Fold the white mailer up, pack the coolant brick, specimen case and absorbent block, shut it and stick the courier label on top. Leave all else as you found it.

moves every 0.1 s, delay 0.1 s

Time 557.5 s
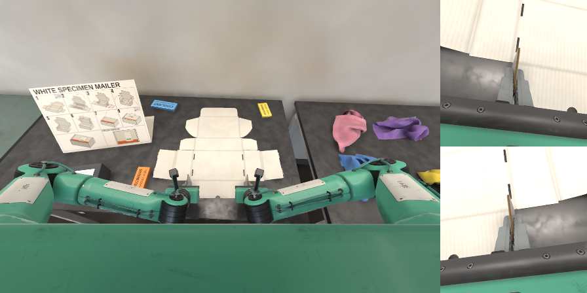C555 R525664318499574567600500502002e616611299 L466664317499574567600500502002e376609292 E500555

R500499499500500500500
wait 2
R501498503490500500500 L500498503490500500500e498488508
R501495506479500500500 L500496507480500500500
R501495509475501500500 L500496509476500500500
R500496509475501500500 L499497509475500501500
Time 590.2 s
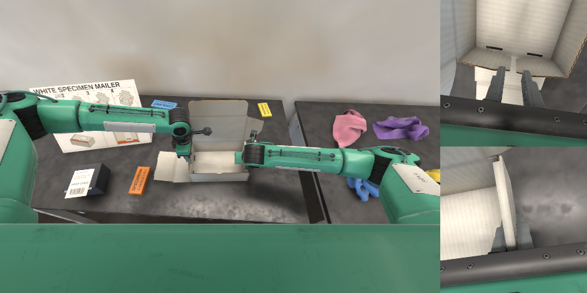C555 R525669350498589545600501504010e616604304 L465653343500600500503500400025e381570316 E500555

L484482499500486498500
R500503500505501499496 L469491500499472496500e470494478
L461498501498466495500
L460502501499465495500
L462508501500466495492
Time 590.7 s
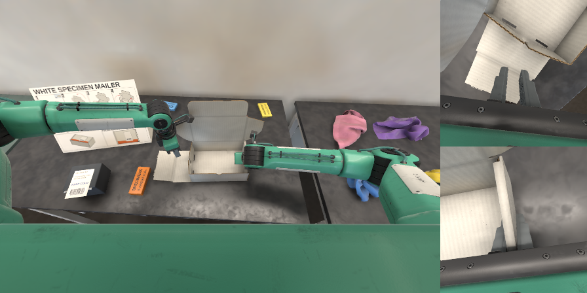C555 R525669350498588547600500503009e616605304 L452647343506600500543497410017e369566307 E500555

L464513501501466495500
L465518500501465495496
L467521500502466496500e481507473
L468522500503466496497e484505475
L469522500504466496500
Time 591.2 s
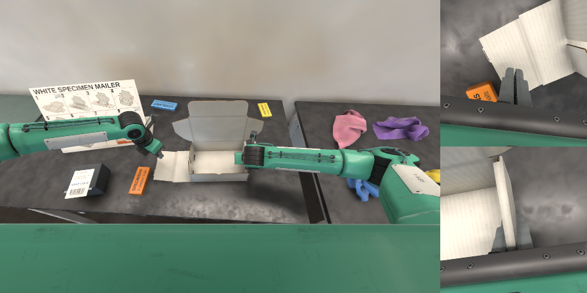C555 R525669350498588547600500503009e616605304 L433656344513599509589493454000e355570289 E500555

L468522500504466497500
L470521500504468497500
L482513500502480498500
L494504499501493500500
hold
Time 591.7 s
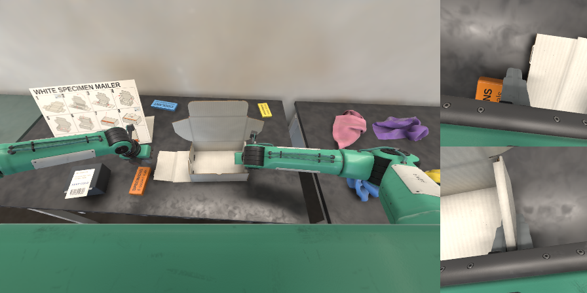C555 R525669350498588547600500503009e617605304 L419666344510597521599489502000e349573278 E500555

hold
L502506501498500496500
L504512501496500492500
L505514501496500490500
L505513501496500491500
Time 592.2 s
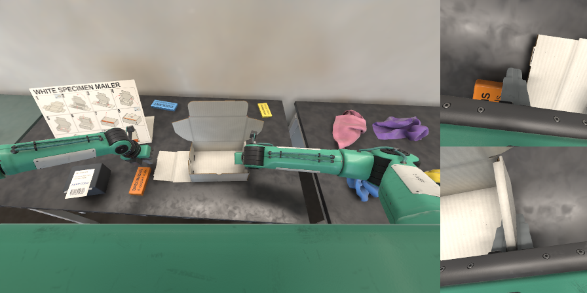C555 R525670350498588547600500503009e616605304 L420669344517597517598482503000e349574277 E500555

L509508500498500495500
L514500500500500497500
L514490500501500495500
L511483500502499491500
L511481500502499489500e494493492
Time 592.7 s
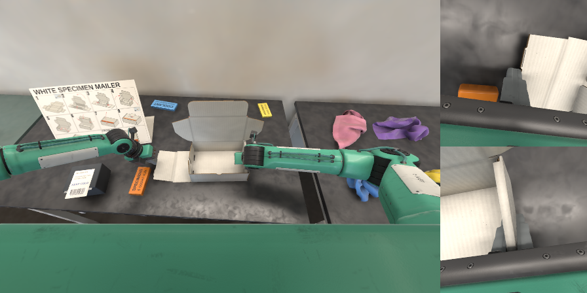C555 R525670350498588547600500503009e616605304 L425670345528595516596471503000e350576278 E500555

L514482499502499489500e496495494
L517483500503499490500e497497495
L518485500503499491500
L518487500502499494500
L519488499502499498500
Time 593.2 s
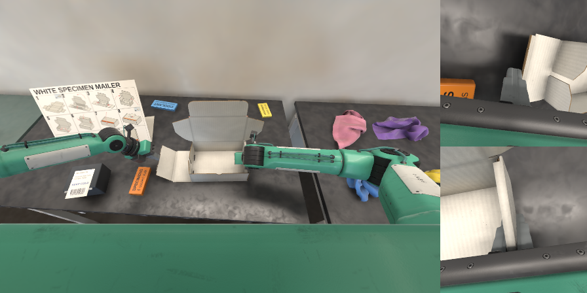C555 R525670350498588547600500503009e616605304 L432661345544587521589454504000e348574274 E500555

L520490500502499500500
L519496500503499500500
L514511501505498500500
L508526502507497500500
L502530504508496502500
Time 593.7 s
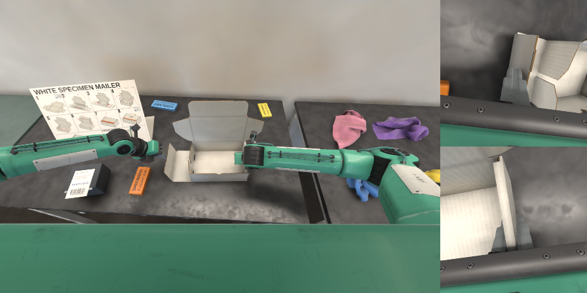C555 R525670350498588547600500503009e616605304 L440661346544585528588453503000e349576277 E500555

L500524504508496505500
L503504502509496510500
L507484501510496514500e505506507
L508474501510495505500
L508473501509496493510
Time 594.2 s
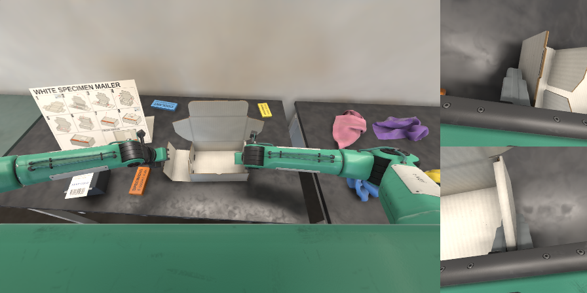C555 R525669350498588547600500503009e616605304 L442664348529584545594466503000e352583278 E500555

L507475499505498483500
L507476499502499478523
L513479500501500480500
L521481501501500483517
L530487501501500487500
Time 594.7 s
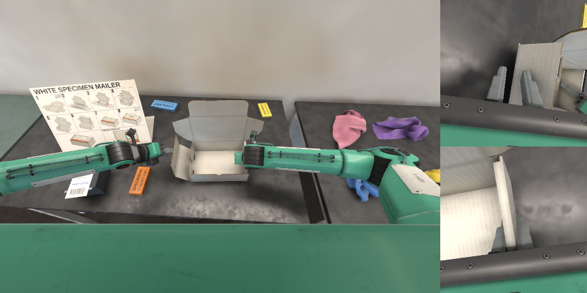C555 R526669350498588547600500503009e616605305 L447651348551568552579439503033e348581270 E500555

L538493500500500490517
L543499500500500496500e519525521
L543504500500500502504e523526525
L533510500500500508500e524522526
L520515499500500515503
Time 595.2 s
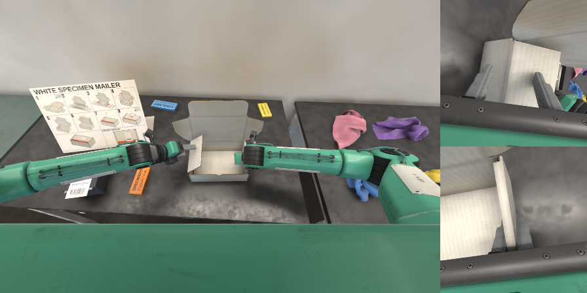C555 R525670350498588547600500503009e616605304 L467651349557564552573432503060e355592277 E500555

L513517499500500525500
L510517499500500534500
L506519500499500538500e548507550
L502521500499500538495e551504548
L496520500499500530500
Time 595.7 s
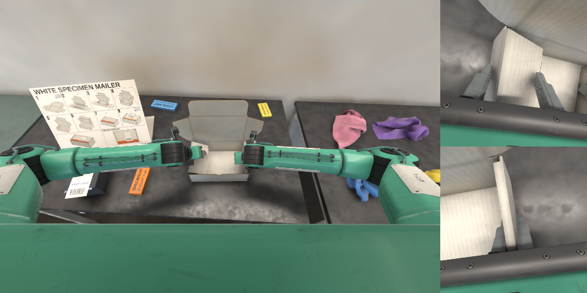C555 R525670350498589546600500503009e616605305 L473660349516585551598480504064e372598297 E500555

R500503501 L492516499499500521492
L488512499499500513500
L488507499500500507492
L490503499500500503500
L492501499500500501492
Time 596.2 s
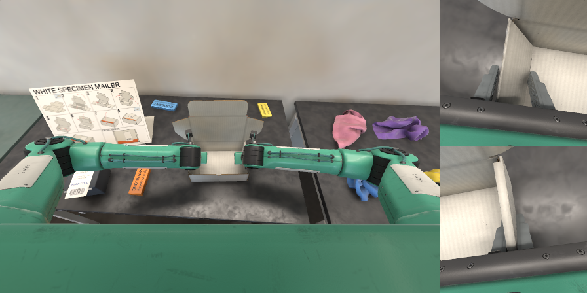C555 R525670350498588547600500503009e616605304 L469666349491586550600509504045e384600306 E500555

L493500500500500499500
L494499500500500498492
hold
L496499500500499501492
hold
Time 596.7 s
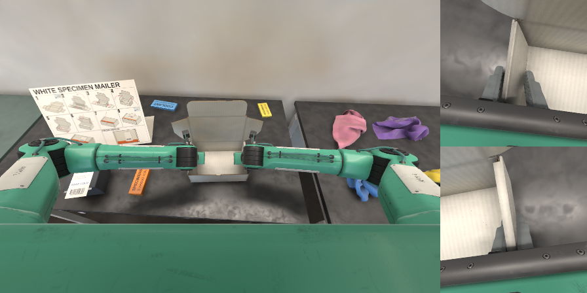C555 R524669350498588547600501504009e616605304 L467666349493586550600506503027e382600305 E500555

L497499500500500501492
hold
R503504501504501499500 L499500500500500501492
hold
L500500499500499501492
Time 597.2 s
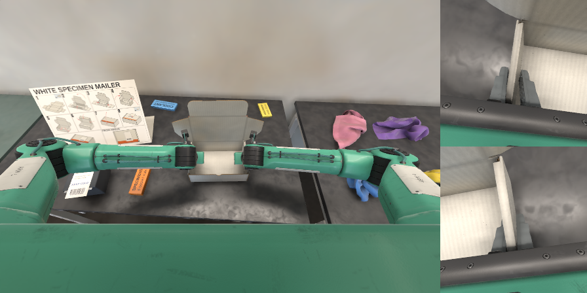C555 R525669350498588547600501503009e616605304 L467666349494587550600505503017e381599304 E500555

L500500499500499498500
L502500499500500495500
L501500498501500497494
hold
L502499499500500501500
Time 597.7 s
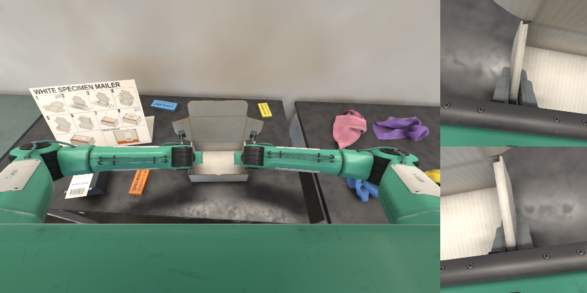C555 R525669350498588547600500503009e616605304 L467666349499586550600499503011e379600302 E500555

hold
L502499499500500500496
hold
L503498498500500500495
hold
